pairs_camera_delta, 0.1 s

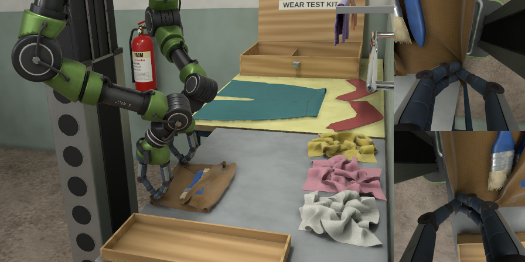R -106 162 1275, 5 94 33, 96 5 -29, 0, tips 0 -6 146, 12 4 147, -12 4 147. L -43 83 1488, 6 94 34, -96 -5 29, 0, tips 0 5 142, 12 -6 144, -12 -7 145. Base. Camera 1405, -5 -94 -34

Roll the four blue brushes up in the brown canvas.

R: position x=-18 y=-1 z=+7 rotation rx=+0.5 ry=+1.0 rz=+0.2 thumb thumb_x=+0 thumb_y=+24 thumb_z=-13 index index_x=+0 index_y=-19 index_z=-10 middle middle_x=+0 middle_y=-18 middle_z=-9 | L: position x=-12 y=-1 z=+6 rotation rx=+0.1 ry=+0.9 rz=+0.3 thumb thumb_x=+0 thumb_y=-13 thumb_z=-7 index index_x=+0 index_y=+10 index_z=-5 middle middle_x=+0 middle_y=+13 middle_z=-6 | base forward=+0 left=+0 turn_left=+0.0
